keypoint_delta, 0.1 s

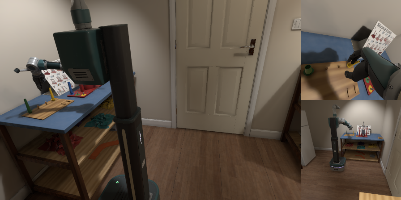R -846 431 1234, 0 100 0, -55 0 84, 32, tips 16 23 125, 24 70 126, 7 70 126, -10 40 66, -22 39 60. Base. Camera 1349, -3 43 90, 100 7 0

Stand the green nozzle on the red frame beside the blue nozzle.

R472501454506500498493500500t500500500i500500500m500500500r500500499l500500500 B500500500
